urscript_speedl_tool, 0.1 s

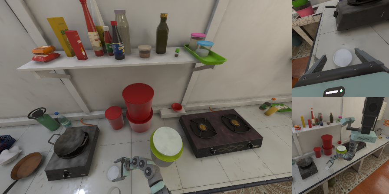R -248 965 164, -79 61 -10, -12 0 99, 109. Base. Camera 1042, 0 68 73, 100 0 0

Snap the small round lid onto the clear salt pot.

speedl(in_tool([-0.041, 0.005, 0.121, 0.00, 0.00, 0.00]), a=5)
rq_move(2)
set_base([0.000, 0.000, 0.00])
